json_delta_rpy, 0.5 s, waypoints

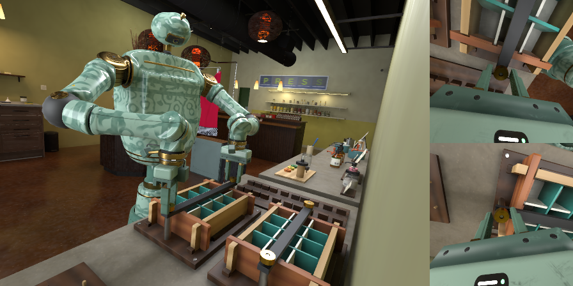R 464 -242 958, 0 0 -100, -56 83 0, 38. L 413 87 957, 0 0 -100, -97 -24 0, 38. Base. Camera 929 -568 1245, -68 71 -18, 70 70 10

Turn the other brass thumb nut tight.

{"right": {"position": {"x": 0.0, "y": 0.9, "z": 0.8}, "rotation": {"roll": 0.0, "pitch": 0.1, "yaw": 64.9}}, "left": {"position": {"x": -0.2, "y": 1.1, "z": 0.2}, "rotation": {"roll": -0.1, "pitch": -0.1, "yaw": 64.7}}}
